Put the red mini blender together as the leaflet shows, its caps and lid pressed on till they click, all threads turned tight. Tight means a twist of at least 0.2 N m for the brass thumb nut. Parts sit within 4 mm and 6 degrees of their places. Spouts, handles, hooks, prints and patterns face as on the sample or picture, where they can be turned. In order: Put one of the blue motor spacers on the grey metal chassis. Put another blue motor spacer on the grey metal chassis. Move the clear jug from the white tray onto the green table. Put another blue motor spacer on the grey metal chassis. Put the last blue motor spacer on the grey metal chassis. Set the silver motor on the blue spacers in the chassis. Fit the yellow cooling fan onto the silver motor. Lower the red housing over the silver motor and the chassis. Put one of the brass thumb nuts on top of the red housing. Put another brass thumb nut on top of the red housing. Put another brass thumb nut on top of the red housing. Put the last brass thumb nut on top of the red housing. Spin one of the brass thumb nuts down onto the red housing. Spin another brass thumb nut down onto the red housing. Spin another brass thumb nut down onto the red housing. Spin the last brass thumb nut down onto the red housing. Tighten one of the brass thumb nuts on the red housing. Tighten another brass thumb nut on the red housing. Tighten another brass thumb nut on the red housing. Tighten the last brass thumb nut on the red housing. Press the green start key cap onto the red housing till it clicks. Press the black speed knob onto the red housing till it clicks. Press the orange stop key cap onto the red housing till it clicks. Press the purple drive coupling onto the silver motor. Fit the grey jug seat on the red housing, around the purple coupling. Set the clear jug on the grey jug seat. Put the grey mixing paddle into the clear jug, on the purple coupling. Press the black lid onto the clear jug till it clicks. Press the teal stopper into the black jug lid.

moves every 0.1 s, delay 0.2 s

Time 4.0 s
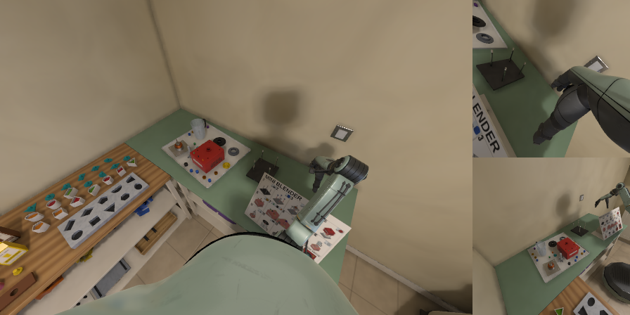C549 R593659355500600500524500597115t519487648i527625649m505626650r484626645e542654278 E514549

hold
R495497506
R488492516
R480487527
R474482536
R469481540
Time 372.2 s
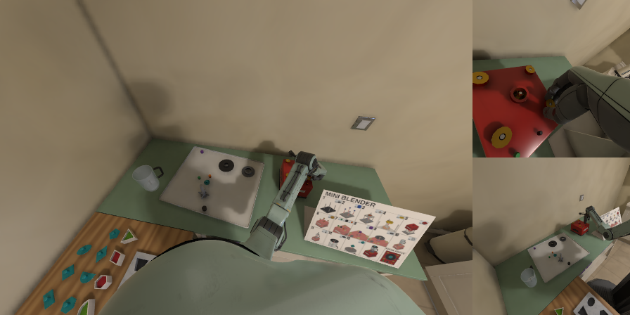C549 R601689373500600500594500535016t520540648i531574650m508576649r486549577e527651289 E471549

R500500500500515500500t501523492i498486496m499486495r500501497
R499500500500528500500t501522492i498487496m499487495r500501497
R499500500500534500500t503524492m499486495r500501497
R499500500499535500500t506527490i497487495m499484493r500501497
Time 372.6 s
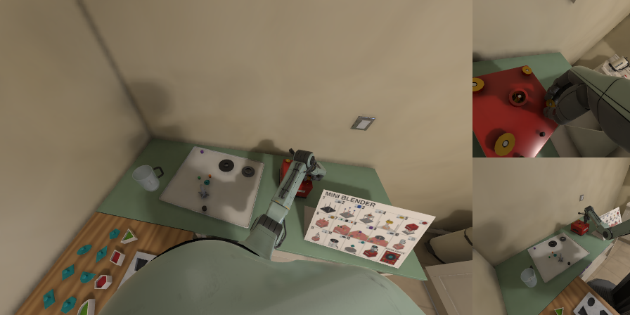C549 R601689374500600501598500521016t518540648i531573650m509577650r486549572e527650291 E471549

R500500500499536500500t509528489i497486495m499483493r500501497
R500500499499533500500t512530487i496485494m499481491
R499499498499521501500i496487495m499480491r500501498
R499499497t517530488
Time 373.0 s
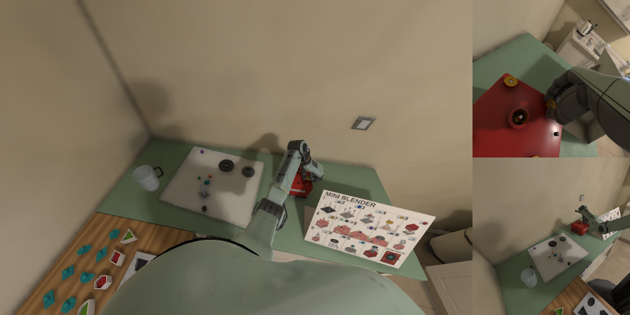C549 R602689374501600501595500469013t511542647i532570649m508577650r486550569e529641302 E471549

Rt518530488
R498499496500501500500
Rt520530487
Rt516523492i497491497m499484494
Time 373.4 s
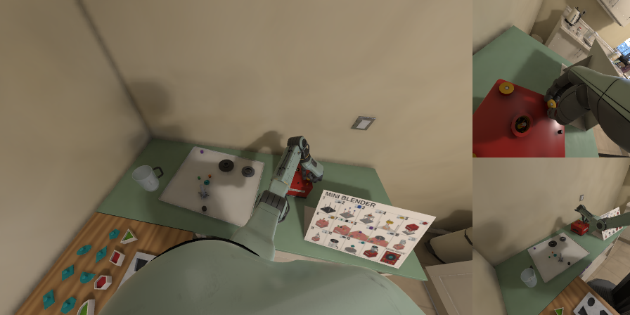C549 R601689374500600500591500458012t510542647i531569649m509578650r486551567e530636307 E471549

Rt505508498i499497499m499494498
Rt499500500i500500499m500499500
Rt500499500i500500499m500500499
Ri499501500m500500499
Rt501499500i499501500m500501500
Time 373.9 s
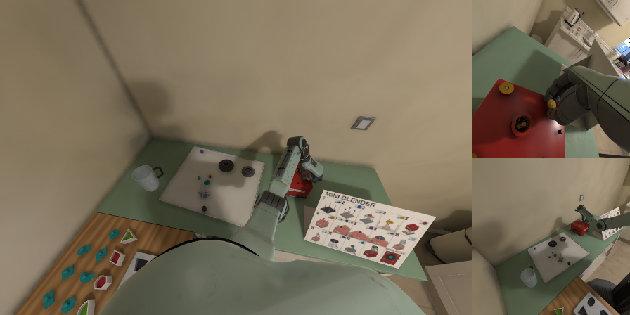C549 R601689374501600500591499458015t509541647i532571649m508579650r486551567e530636307 E471549

Rt501497500i499503500m500502500
Rt504492501i499506500m500504500r500499504
R500500496t506493501i499508500r500499506
Rt507496502i498506501m500501500r500499506
R500498500t505499501i499503501m500499500r500499507
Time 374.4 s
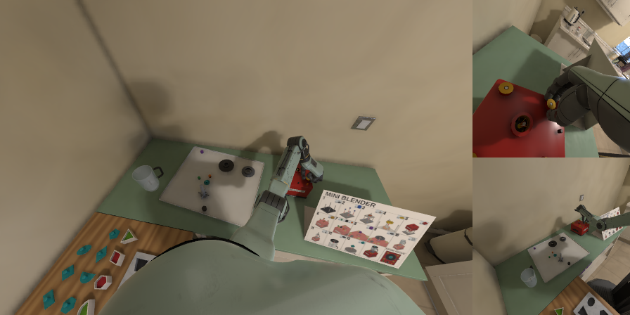C549 R601689374501600500590499457023t511537647i532576649m509582650r486551568e530636307 E471549

R500493501t504500501i500500501m500498500r500499506
R500488501i500498500m500497500r500499505
R500490500m500497500
hold
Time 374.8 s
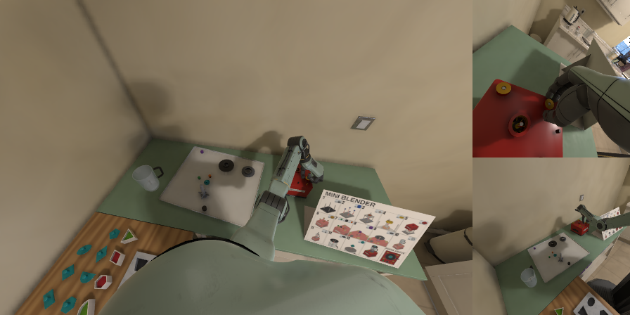C549 R601687374500600500590500457030t518533649i531581650m509583650r486549577e531636307 E471549

hold
hold
R499487501t501503500i500498500m500498500
R495475501500499500500t501504499m500498499
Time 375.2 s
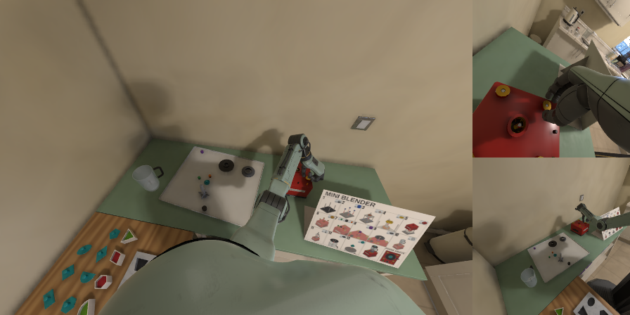C549 R601685374500600500590500457028t519533649i531580650m509580650r486549579e531636308 E471549

R479475502500496500500t501511497i499495499m499494498r500500498
R462483503500494500500t500501500i500499500m500499500r500499500
R452495506500492500500t500506499i500496499m500497499r500500499
R448506507499491500500t499495501i501501500m500501501r500500501
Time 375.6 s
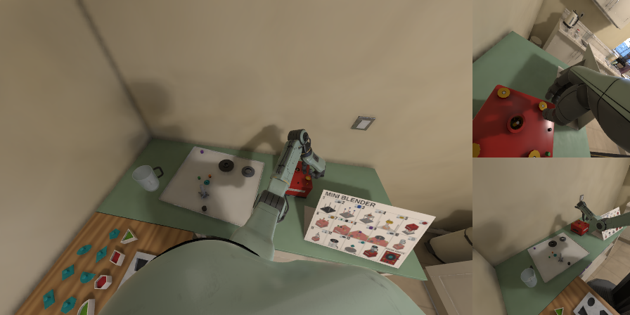C549 R597677374500600500592500460020t520538648i530577650m508577649r486549579e528637308 E471549

R447512507499491500500t500496501
R447512506499491500500
R447511506500491500500
R447511506500491500500
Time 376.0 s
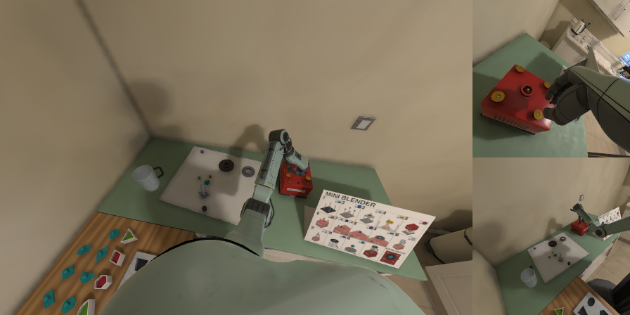C549 R576678377501600500596499472020t519537648i531576649m508576650r486548579e517645304 E471549

R447511507500491500500
R448511507500492500500
R448511507500492500500
R448511506499491500500
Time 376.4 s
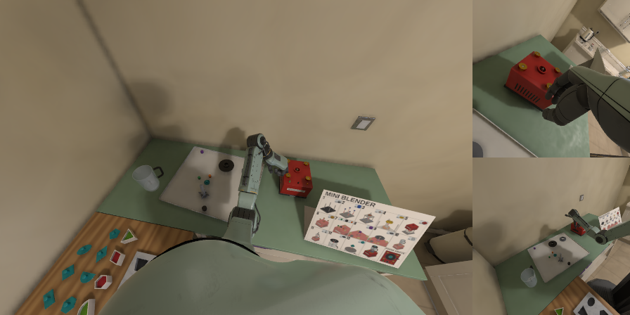C549 R552682380502600500599498485022t520536649i531577650m508576650r486548579e505650299 E471549

R448510506500491500500
R448511506500491501500
R448511507500491501500
R448510507500491500500
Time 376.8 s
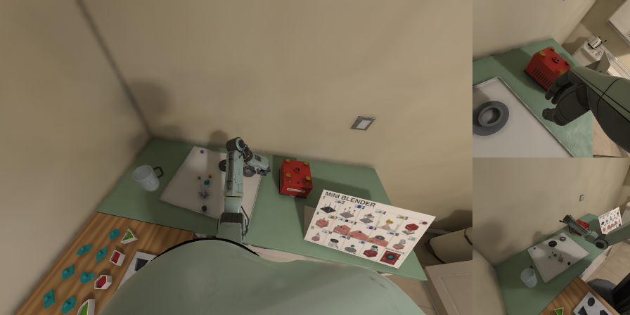C549 R529687383503600500600497498022t520536649i531577650m508576650r486548579e495653296 E471549

R448510507500491500500
R448511506500491500500
R448511506500491500500
R448511507500491500500
